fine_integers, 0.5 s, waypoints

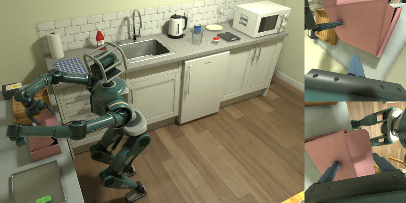R 450 20 996, -40 1 -92, -92 2 40, 101. L 585 134 984, -4 -62 -78, -3 79 -62, 0. Base. Camera 390 1397 2000, -35 -73 -59, -90 44 0
44963,2014,99645,19770,-20216,-4181,10093,58492,13424,98439,235,-29196,10118,0,0,0,0

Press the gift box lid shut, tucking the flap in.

44921,1994,99601,19747,-20212,-4202,10094,60016,4085,94098,170,-29427,9047,0,1,0,-1
